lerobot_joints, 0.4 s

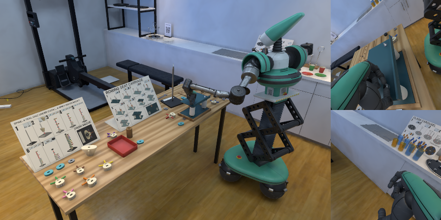R joints 116 78 -118 116 -134 63 -71, 546 -363 170, 27 22 -94, 64 -77 1, 34, tips 16 13 110, 15 80 110, 6 44 74, -10 40 66, -21 39 60. L joints -42 50 65 90 104 -94 -86, 235 583 121, 0 0 -100, -60 80 0, 2, tips 18 -34 106, 18 -59 107, 7 -43 73, -10 -40 65, -21 -39 59. Torso joints 213. Base. Camera -1009 1512 940, 76 -43 -49, -49 -87 1
{"right_j1.pos": 115.7, "right_j2.pos": 78.2, "right_j3.pos": -118.2, "right_j4.pos": 115.5, "right_j5.pos": -134.1, "right_j6.pos": 62.6, "right_j7.pos": -71.1, "right_grip.pos": 35, "right_thumb_x.pos": 15.5, "right_thumb_y.pos": 12.9, "right_thumb_z.pos": 109.7, "right_index_x.pos": 15.2, "right_index_y.pos": 80.0, "right_index_z.pos": 110.3, "right_middle_x.pos": 6.1, "right_middle_y.pos": 43.8, "right_middle_z.pos": 74.4, "right_ring_x.pos": -10.0, "right_ring_y.pos": 40.0, "right_ring_z.pos": 65.9, "right_little_x.pos": -21.0, "right_little_y.pos": 39.3, "right_little_z.pos": 59.6, "left_j1.pos": -42.3, "left_j2.pos": 50.3, "left_j3.pos": 65.0, "left_j4.pos": 89.8, "left_j5.pos": 103.7, "left_j6.pos": -93.8, "left_j7.pos": -85.5, "left_grip.pos": 2, "left_thumb_x.pos": 17.9, "left_thumb_y.pos": -34.3, "left_thumb_z.pos": 105.8, "left_index_x.pos": 18.3, "left_index_y.pos": -58.9, "left_index_z.pos": 107.1, "left_middle_x.pos": 6.5, "left_middle_y.pos": -43.1, "left_middle_z.pos": 72.7, "left_ring_x.pos": -9.6, "left_ring_y.pos": -40.4, "left_ring_z.pos": 64.6, "left_little_x.pos": -21.2, "left_little_y.pos": -39.2, "left_little_z.pos": 58.7, "t1.pos": 212.6, "forward.pos": 0.0, "left.pos": 0.0, "turn_left.pos": 0.0}

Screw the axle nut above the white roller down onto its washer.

{"right_j1.pos": 115.7, "right_j2.pos": 78.3, "right_j3.pos": -118.2, "right_j4.pos": 115.7, "right_j5.pos": -134.1, "right_j6.pos": 62.7, "right_j7.pos": -71.1, "right_grip.pos": 35, "right_thumb_x.pos": 15.6, "right_thumb_y.pos": 13.0, "right_thumb_z.pos": 109.7, "right_index_x.pos": 15.2, "right_index_y.pos": 79.9, "right_index_z.pos": 110.2, "right_middle_x.pos": 6.3, "right_middle_y.pos": 43.7, "right_middle_z.pos": 74.8, "right_ring_x.pos": -10.0, "right_ring_y.pos": 40.1, "right_ring_z.pos": 65.2, "right_little_x.pos": -21.5, "right_little_y.pos": 39.3, "right_little_z.pos": 58.9, "left_j1.pos": -41.3, "left_j2.pos": 66.7, "left_j3.pos": 53.8, "left_j4.pos": 79.6, "left_j5.pos": 105.4, "left_j6.pos": -111.0, "left_j7.pos": -124.8, "left_grip.pos": 0, "left_thumb_x.pos": 17.9, "left_thumb_y.pos": -37.3, "left_thumb_z.pos": 104.1, "left_index_x.pos": 19.2, "left_index_y.pos": -55.7, "left_index_z.pos": 105.5, "left_middle_x.pos": 6.6, "left_middle_y.pos": -43.1, "left_middle_z.pos": 71.2, "left_ring_x.pos": -9.4, "left_ring_y.pos": -40.0, "left_ring_z.pos": 62.7, "left_little_x.pos": -20.7, "left_little_y.pos": -39.2, "left_little_z.pos": 57.3, "t1.pos": 212.4, "forward.pos": -0.1, "left.pos": 0.0, "turn_left.pos": 0.0}
